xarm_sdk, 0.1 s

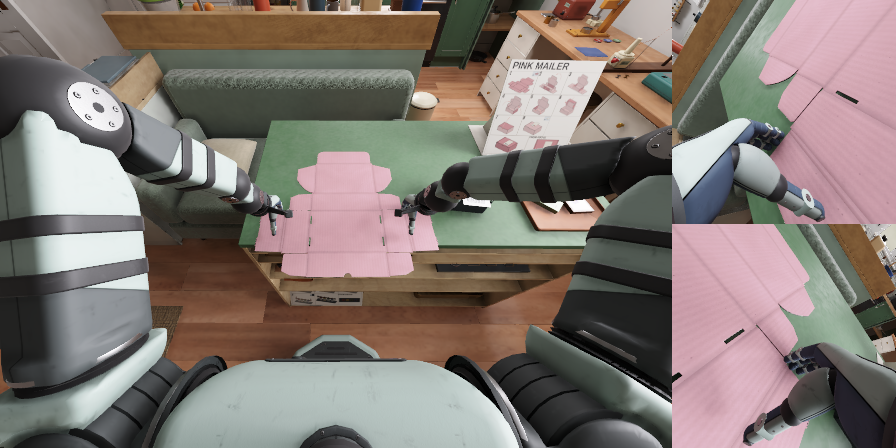R 505 -220 870, -16 -1 -99, 99 0 -16, 81, tips 13 -10 103, 17 88 104, 3 88 105, -11 90 102. L 504 180 870, -16 0 -99, -99 0 16, 81, tips 13 10 103, 18 -88 104, 4 -87 106, -11 -90 102. Base. Head 0 57. Camera 124 -1 1440, 54 0 -84, 0 -100 0
right.set_servo_cartesian([505.3, -220.5, 870.1, -170.5, 0.3, 90.0])
right.set_gripper_position(850)
right.move_thumb(12.6, -10.5, 103.2)
right.move_index(17.2, 88.4, 104.1)
right.move_middle(2.8, 87.7, 105.5)
right.move_ring(-10.5, 89.9, 102.2)
left.set_servo_cartesian([504.2, 179.6, 869.8, 171.0, -0.3, -90.1])
left.set_gripper_position(850)
left.move_thumb(12.6, 10.5, 103.2)
left.move_index(17.6, -88.4, 104.2)
left.move_middle(3.9, -87.3, 105.5)
left.move_ring(-10.5, -90.1, 102.1)
base.move(0.0, 0.0, 0.0)
head.move(-0.1, 57.3)

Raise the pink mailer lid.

right.set_servo_cartesian([497.2, -195.8, 868.4, -170.0, 0.3, 90.0])
right.move_thumb(12.5, -10.3, 103.3)
right.move_index(17.8, 89.0, 104.3)
right.move_middle(3.2, 85.1, 106.3)
left.set_servo_cartesian([493.1, 196.2, 868.3, 170.4, -0.2, -90.1])
left.move_thumb(12.6, 10.3, 103.3)
left.move_index(17.7, -89.0, 104.3)
left.move_middle(3.3, -85.4, 106.1)
base.move(0.0, 0.1, 0.0)
